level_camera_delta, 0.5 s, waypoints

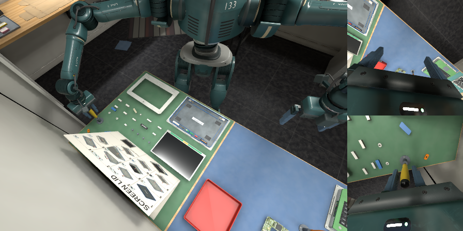R -456 713 407, 1 100 -3, -60 -2 -80, 36. L 412 510 231, 0 100 0, 97 0 -23, 110. Base. Camera 802, -4 88 47, 100 4 0

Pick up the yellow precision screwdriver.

R500500500500500500464 L500500500
